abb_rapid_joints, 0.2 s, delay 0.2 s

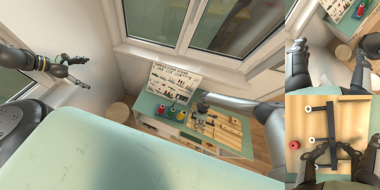R joints 71 29 -125 68 -61 -17 -38, 497 -376 27, -3 -41 -91, -100 8 -1, 22, tips 0 -21 145, 23 100 131, 0 19 147, -23 102 130. L joints 84 126 -75 138 -53 22 138, 354 422 463, 55 -36 -75, -80 -49 -36, 126, tips 0 76 145, 23 -74 147, 0 -74 147, -23 -74 147. Torso joints 846. Base. Camera 117 23 837, 48 16 -86, 32 -95 0
T_ROB_R: MoveAbsJ [70.7,28.8,-124.8,68.0,-61.5,-16.9,-38.1], vmax, fine, tool0;
T_ROB_R: g_MoveTo 22.1;
T_ROB_R: Set_thumb [0.0,-20.5,145.3];
T_ROB_R: Set_index [23.0,100.3,131.3];
T_ROB_R: Set_middle [0.0,19.3,147.1];
T_ROB_R: Set_ring [-23.0,101.6,130.2];
T_ROB_L: MoveAbsJ [84.4,126.4,-74.7,137.7,-53.3,21.9,137.6], vmax, fine, tool0;
T_ROB_L: g_MoveTo 126.1;
T_ROB_L: Set_thumb [0.0,75.8,144.9];
T_ROB_L: Set_index [23.0,-74.1,146.5];
T_ROB_L: Set_middle [0.0,-74.1,146.5];
T_ROB_L: Set_ring [-23.0,-74.1,146.5];
Set_torso [846.1];
Set_base [0.0,0.0,0.0];

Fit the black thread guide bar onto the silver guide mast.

T_ROB_R: MoveAbsJ [70.7,28.8,-124.8,68.0,-61.6,-16.8,-38.1], vmax, fine, tool0;
T_ROB_R: g_MoveTo 0.2;
T_ROB_R: Set_thumb [0.0,-13.8,143.5];
T_ROB_R: Set_index [23.0,102.2,129.5];
T_ROB_R: Set_middle [0.0,10.2,144.9];
T_ROB_R: Set_ring [-23.0,102.9,129.3];
T_ROB_L: MoveAbsJ [84.4,126.5,-74.7,137.7,-53.3,21.9,137.6], vmax, fine, tool0;
Set_base [0.0,-0.1,0.0];
